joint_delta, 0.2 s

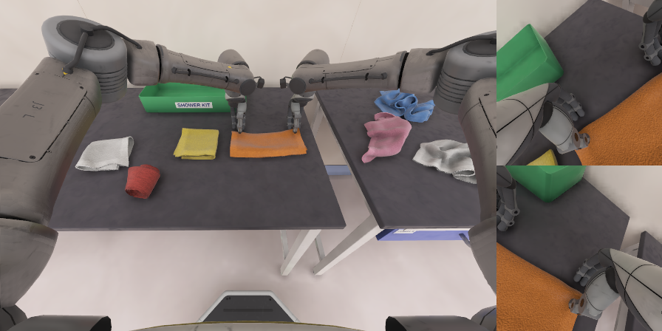R joints 92 46 -97 84 92 -64 56, 729 -177 26, -43 0 -90, 90 -1 -43, 35, tips 14 25 134, 25 76 135, 7 76 135, -11 76 131. L joints 98 30 -101 75 98 -63 64, 729 30 25, -43 0 -90, -90 -1 43, 34, tips 14 -25 134, 25 -75 135, 6 -76 135, -11 -76 131. Torso joints 587. Base. Head 0 49. Camera 135 -1 482, 66 0 -75, 0 -100 0

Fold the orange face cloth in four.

R497486506467508495479499t500500500i500500500m500499500r500500500 L494487506466505493478499t500499500i501500501m500500500r500500500 B500500500
